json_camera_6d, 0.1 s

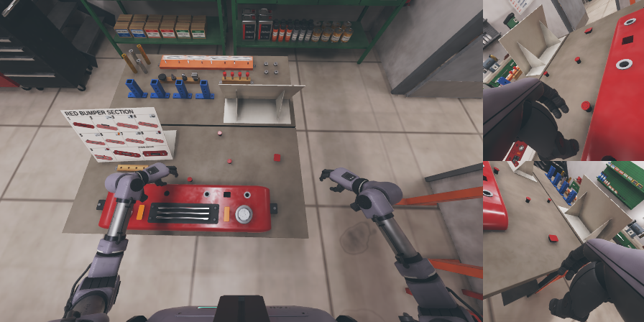R 391 102 747, -1 34 94, -57 -77 27, 40, tips 15 19 124, 23 74 126, 5 75 125, -11 40 66, -27 38 59. L -346 86 794, 2 35 94, -69 68 -24, 45, tips 15 -17 124, 23 -77 126, 5 -76 126, -11 -40 66, -27 -38 59. Base. Head 0 69. Camera 875, 0 -36 -93
{"right": {"position": [0.391, 0.102, 0.747], "rotation": [-0.821, 0.535, -0.201, -0.572, -0.774, 0.272], "gripper": 0.040, "thumb": [0.015, 0.019, 0.124], "index": [0.023, 0.074, 0.126], "middle": [0.005, 0.075, 0.125], "ring": [-0.011, 0.040, 0.066], "little": [-0.027, 0.038, 0.059]}, "left": {"position": [-0.346, 0.086, 0.794], "rotation": [0.723, 0.641, -0.256, -0.690, 0.682, -0.243], "gripper": 0.045, "thumb": [0.015, -0.017, 0.124], "index": [0.023, -0.077, 0.126], "middle": [0.005, -0.076, 0.126], "ring": [-0.011, -0.040, 0.066], "little": [-0.027, -0.038, 0.059]}, "base": [0.000, 0.000, 0.000], "head": [-0.001, 1.201]}

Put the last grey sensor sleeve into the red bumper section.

{"right": {"position": [0.390, 0.102, 0.747], "rotation": [-0.821, 0.535, -0.201, -0.572, -0.774, 0.272], "gripper": 0.040, "thumb": [0.015, 0.019, 0.124], "index": [0.023, 0.074, 0.126], "middle": [0.005, 0.075, 0.125], "ring": [-0.011, 0.040, 0.066], "little": [-0.027, 0.038, 0.060]}, "left": {"position": [-0.398, 0.067, 0.801], "rotation": [0.734, 0.632, -0.248, -0.678, 0.693, -0.243], "gripper": 0.045, "thumb": [0.015, -0.016, 0.124], "index": [0.023, -0.077, 0.126], "middle": [0.005, -0.077, 0.126], "ring": [-0.011, -0.040, 0.066], "little": [-0.027, -0.038, 0.059]}, "base": [0.000, 0.000, 0.000], "head": [-0.002, 1.201]}
